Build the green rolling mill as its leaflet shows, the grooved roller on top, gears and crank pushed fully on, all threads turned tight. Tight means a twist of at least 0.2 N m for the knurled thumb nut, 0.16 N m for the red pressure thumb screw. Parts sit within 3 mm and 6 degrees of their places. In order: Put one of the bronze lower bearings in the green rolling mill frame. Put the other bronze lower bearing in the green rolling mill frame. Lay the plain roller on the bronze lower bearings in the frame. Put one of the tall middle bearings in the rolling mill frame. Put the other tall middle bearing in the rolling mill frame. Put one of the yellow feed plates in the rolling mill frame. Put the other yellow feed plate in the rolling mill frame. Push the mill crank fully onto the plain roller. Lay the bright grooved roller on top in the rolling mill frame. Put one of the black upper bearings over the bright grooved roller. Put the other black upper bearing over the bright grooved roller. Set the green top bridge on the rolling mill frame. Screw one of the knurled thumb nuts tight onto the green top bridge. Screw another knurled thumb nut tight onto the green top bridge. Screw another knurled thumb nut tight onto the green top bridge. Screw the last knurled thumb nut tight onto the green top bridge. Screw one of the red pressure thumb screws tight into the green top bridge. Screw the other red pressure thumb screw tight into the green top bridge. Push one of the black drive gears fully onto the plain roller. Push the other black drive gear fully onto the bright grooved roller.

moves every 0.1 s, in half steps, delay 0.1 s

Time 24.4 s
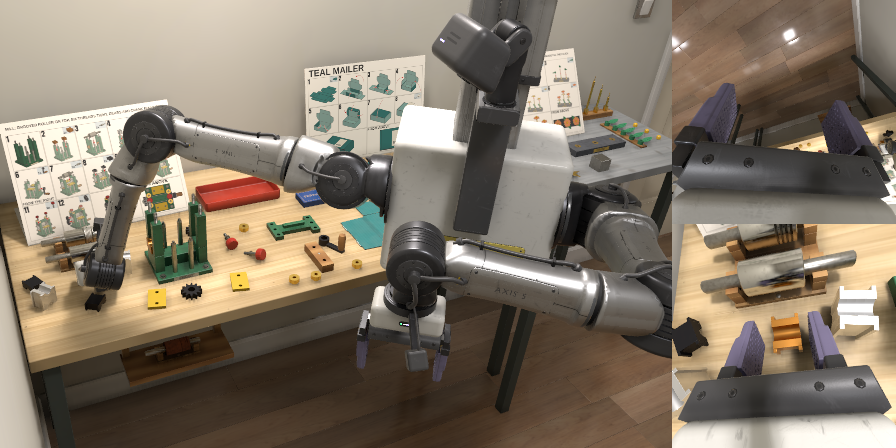C533 R377752585462553576589500545049e425652562 L533672433500600500402500518094e614637427

R500500500500500500471
hold
hold
hold
hold
hold
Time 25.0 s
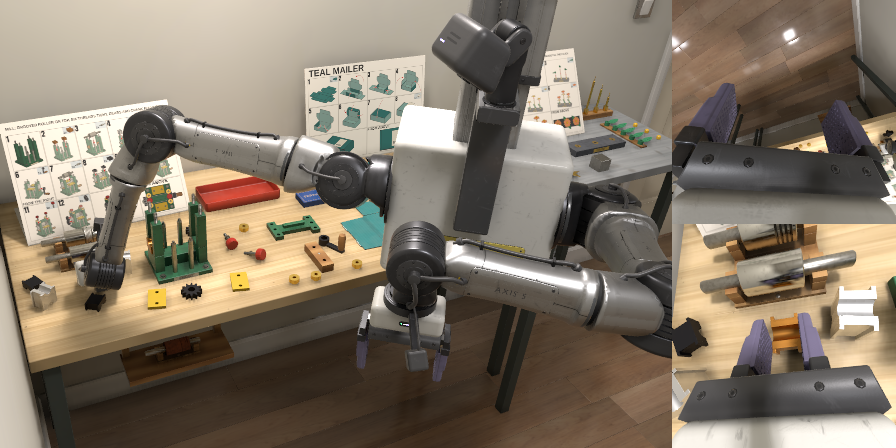C533 R377752585462553576589500545031e425652562 L533672433500600500402500518094e614637427

hold
hold
R504480502
R508456504
R517430510
R527412513
